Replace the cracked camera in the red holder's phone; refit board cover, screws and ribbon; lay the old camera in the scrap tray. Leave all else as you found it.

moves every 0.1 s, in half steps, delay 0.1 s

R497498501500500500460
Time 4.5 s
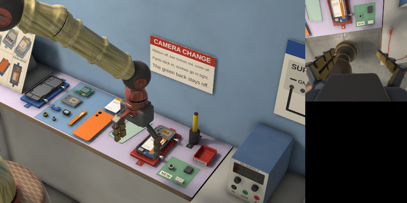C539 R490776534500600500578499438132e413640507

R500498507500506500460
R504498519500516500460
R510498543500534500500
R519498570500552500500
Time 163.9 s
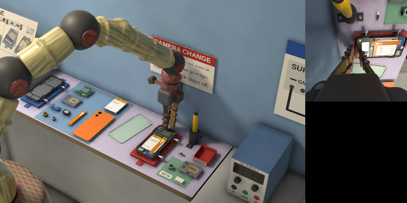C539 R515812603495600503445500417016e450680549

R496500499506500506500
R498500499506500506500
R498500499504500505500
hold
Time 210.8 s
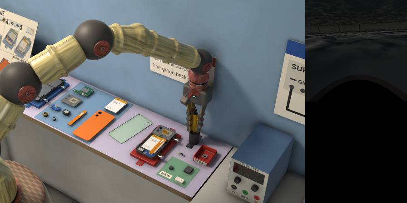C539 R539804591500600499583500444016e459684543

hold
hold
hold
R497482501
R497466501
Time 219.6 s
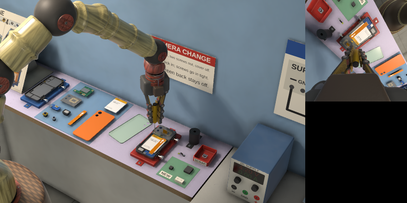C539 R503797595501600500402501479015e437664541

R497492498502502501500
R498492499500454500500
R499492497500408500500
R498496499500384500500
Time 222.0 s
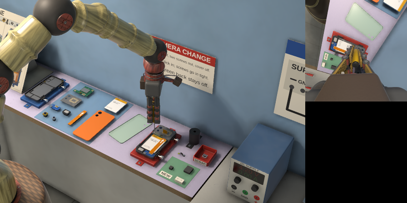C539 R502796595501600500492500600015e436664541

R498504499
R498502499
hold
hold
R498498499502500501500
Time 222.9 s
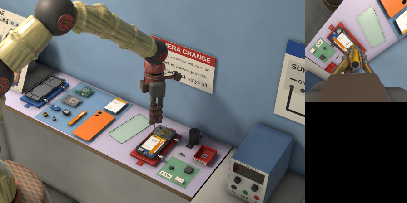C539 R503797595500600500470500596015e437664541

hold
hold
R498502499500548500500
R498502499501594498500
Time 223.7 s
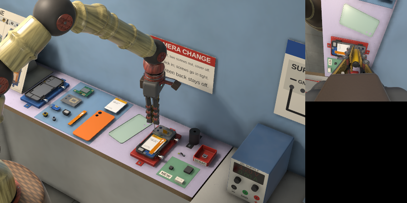C539 R503797595501600500562500578015e437664541

R499502497500618500500
R499502497501618498500
R499502497502618501500
R499502497500618500500
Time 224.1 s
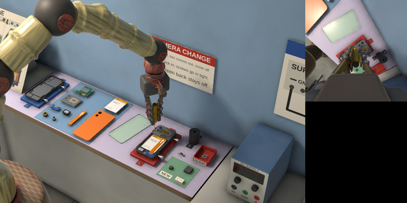C539 R503797595501600500599499515015e437664541

R499502497500618500500
R498502499500618500500
R498502496501620498500
R498502496501620498500
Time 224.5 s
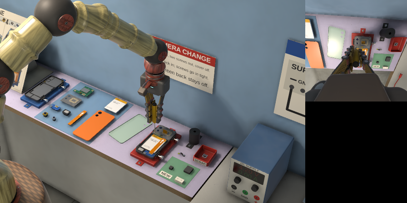C539 R503797595501600499576499435015e437665542

R498502496502618501500
R499502497502618501500
R498502496500618500500
R497502498500618500500
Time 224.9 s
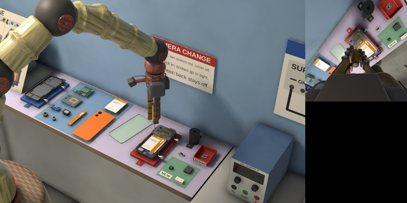C539 R503797595500600500490500400015e437665541

R497502498500618500500
R497502498500618500500
R497502498500618500500
R497502498500614500500
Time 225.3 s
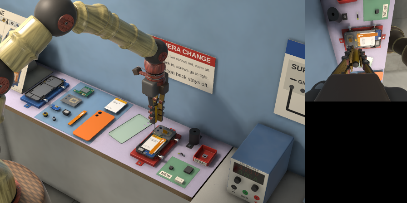C539 R503797595500600500419500442015e437664541

R497502498500586500500
R497502498500554500500
R497498498500528500500
R497494498500502500500
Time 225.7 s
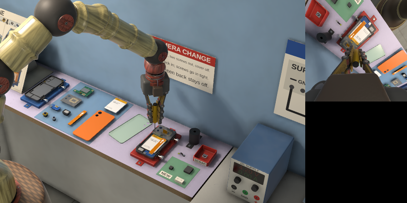C539 R503797595500600500402500482015e437664541

R497492498500454500500
R498492499500408500500
R498494499500384500500
R500496500500380500500
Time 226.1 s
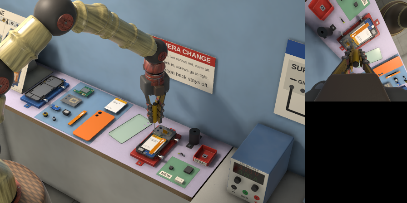C539 R503796595500600500418500442015e436664541

R500496500500380500500
R499496497500380500500
R499498497500380500500
R498498499500380500500
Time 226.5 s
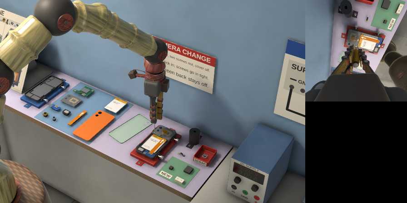C539 R503796595501600500493500400015e436664541

R498496499500380500500
R498496499500380500500
R498496499500380500500
R497496501500380500500
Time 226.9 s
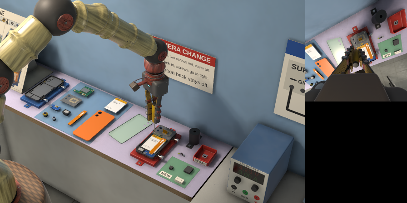C539 R503796595501600500572499431015e436664541

R497496501500380500500
R498498499500380500500
R498498499500380500500
R498496499501380498500
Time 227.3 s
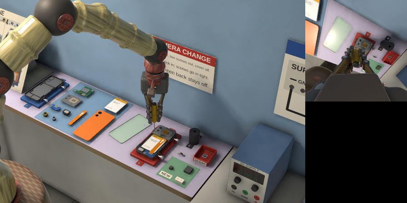C539 R503796595500600500599500512015e437664541

R497496498501380498500
R497496498500380500500
R498496499500380500500
R498496499500380500500
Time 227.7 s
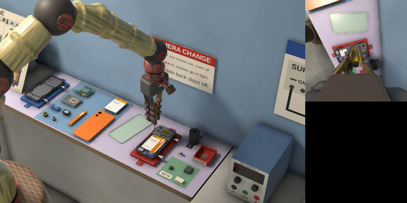C539 R503796595500600500544500590015e436664541

R498498496501380498500
R498498496501388498500
R499500497500430500500
R498504499500474500500
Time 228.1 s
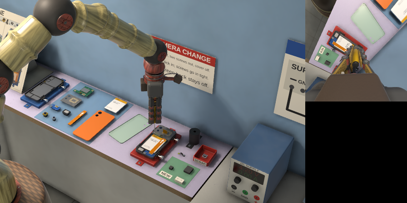C539 R503797595501600500473500596015e436664541

R498504499
hold
R498500499500500500500
hold
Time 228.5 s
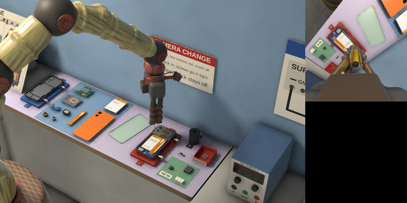C539 R503797595501600500471500596015e437664541

R498500499500508500500
R498500499500548500500
R498500499500590500500
R498500499500612500500
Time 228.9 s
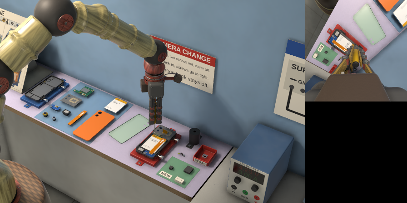C539 R503797595501600500503500600015e437664541

R498500499500618500500
R498500499500618500500
R498500499502618501500
R498500499502618501500
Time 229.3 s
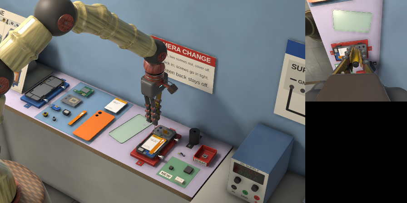C539 R503797595501600500577499564015e437664541

R498500499502620501500
R498500499500620500500
R498500499500618500500
R499500497500618500500
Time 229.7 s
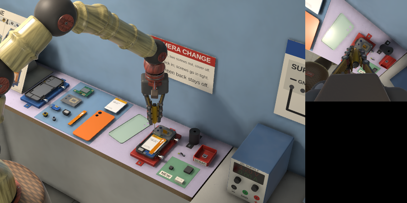C539 R503797595501600499596499473015e437665542

R499500497502618501500
R499500497503618499500
R498500499501618498500
R498500499500618500500
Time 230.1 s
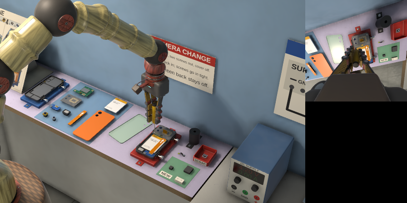C539 R503797595501600499543499410015e437665541

R498500499500618500500
R499500497502620501500
R497500498501620498500
R497500498501618498500
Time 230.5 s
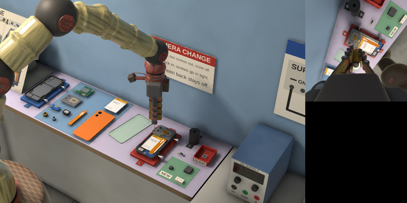C539 R503797595500600500469500405015e437665541

R497500498501618498500
R498500499502618501500
R498500499502614501500
R498500499500586500500
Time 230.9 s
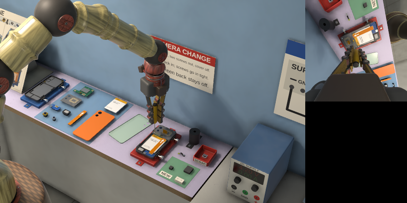C539 R503797595500600500405500467015e437665541

R498500499501554498500
R498496499501528498500
R498490499500502500500
R498490499500454500500
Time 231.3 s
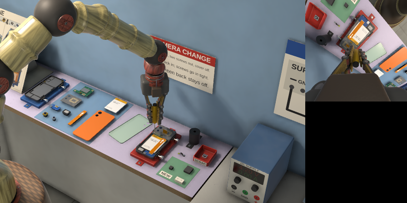C539 R503797595500600500402500482015e437664541

R498492499500408500500
R498496496500384500500
R499496497500380500500
R498496499500380500500
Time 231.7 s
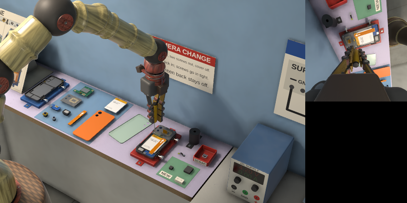C539 R503796595500600500451500413015e436664541

R500496500500380500500
R500496500500380500500
R498498499500380500500
R498498499500380500500
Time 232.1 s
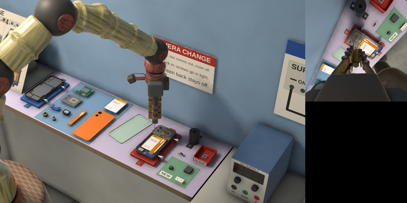C539 R503796595500600500525500403015e437664541

R498496499500380500500
R498496499500380500500
R498496499500380500500
R498498499501380498500
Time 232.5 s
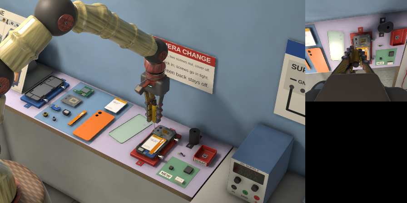C539 R503796595500600500591500458015e437664541

R498496499501380498500
R497496498500380500500
R498496499500380500500
R498498499500380500500
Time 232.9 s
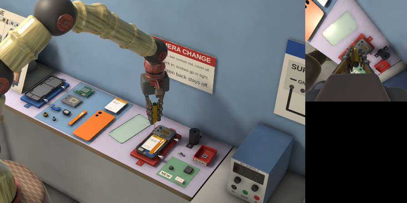C539 R503796595500600500585500553015e436664541

R498498499501380498500
R497496498501380498500
R497496498500380500500
R497496498500380500500
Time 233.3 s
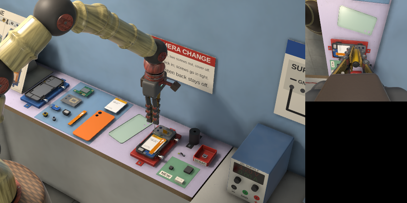C539 R503796595500600500524500597015e436664541

R498498499500388500500
R498500499501430498500
R498504499501474498500
hold
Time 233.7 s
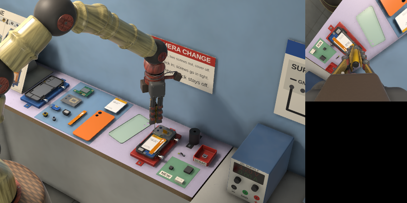C539 R503797595501600501471500596015e436664541

R499502497
Re513504513
hold
hold
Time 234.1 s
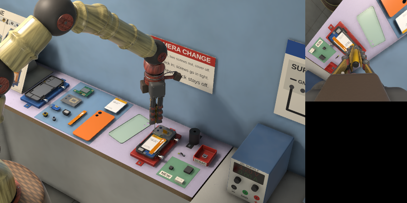C539 R503797595500600501471500596015e437664541

R498502499500548500500
R498502496500596500500
R498502496500616500500
R498502496500618500500
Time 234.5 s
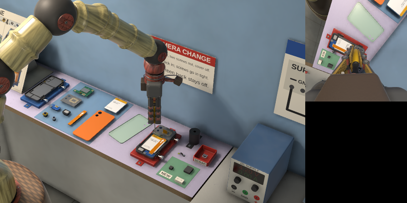C539 R503797595501600501524499597015e437664541

R498502499499618502500
R498502499499618502500
R497502498500620500500
R498502496500620500500
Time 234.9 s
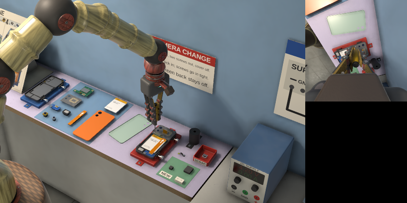C539 R503797595502600500593499536015e437664542

R498502496502618501500
R498502496502618501500
R498502496502620501500
R497502498500620500500
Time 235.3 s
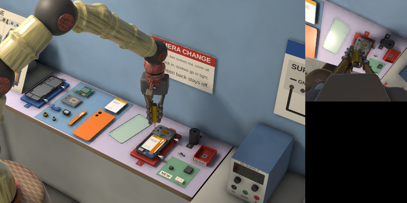C539 R503797595501600500593499463015e437664541

R497502498499620502500
R497502498502618501500
R498502496502618501500
R496502495502620501500
